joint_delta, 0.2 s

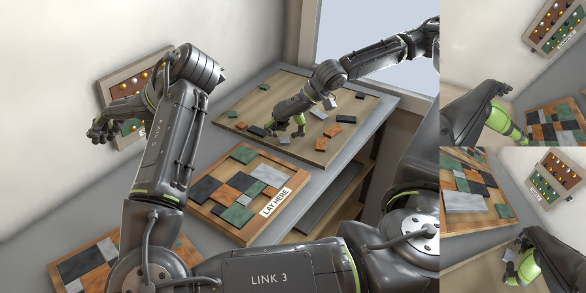R joints 88 68 -102 120 65 -42 27, 448 -212 26, 3 3 -100, 82 57 4, 22, tips 17 21 107, 17 72 107, 6 43 74, -10 40 66, -22 39 59. L joints 95 49 -64 112 55 -104 44, 513 258 275, 14 30 -94, -99 0 -15, 96, tips 15 12 123, 21 -106 124, 4 -106 125, -13 -107 122, -28 -104 102. Torso joints 369. Base. Camera 45 570 701, 50 -60 -63, -80 -60 -5

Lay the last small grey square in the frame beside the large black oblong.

R479500495491480522497501t500499501i500501500m500500499r500500500l500500500 B500500500
